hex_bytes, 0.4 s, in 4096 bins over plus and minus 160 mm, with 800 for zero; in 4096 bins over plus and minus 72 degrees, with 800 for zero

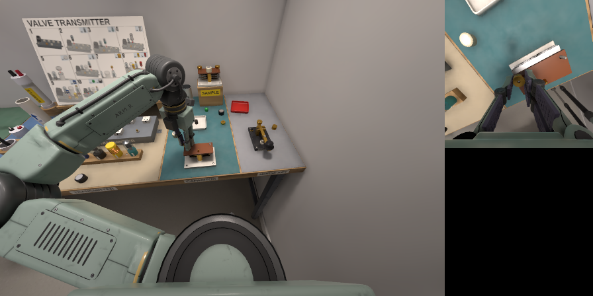R -135 401 364, 0 100 -1, 92 0 -39, 22. Base. Camera 482, 0 76 64, 100 0 0

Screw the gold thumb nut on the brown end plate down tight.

7F98037F87FC804383B2F800800800
